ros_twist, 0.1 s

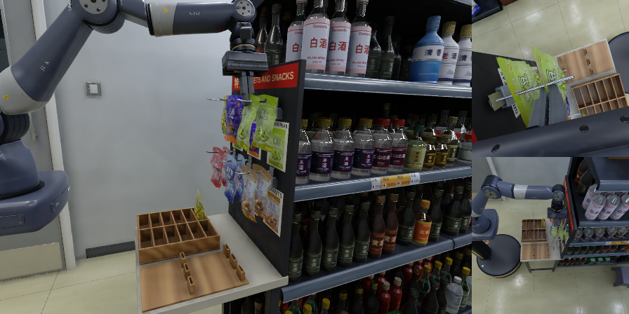R 647 -150 1200, 1 -28 -96, -100 4 -2, 2. Camera 370 -758 1203, 37 90 -22, 93 -37 3

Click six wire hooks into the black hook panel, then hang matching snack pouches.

twist: {linear: {x: 0.005, y: 0.002, z: 0.005}, angular: {x: 0.00, y: 0.00, z: 0.00}}
gripper: {position: 0.002}
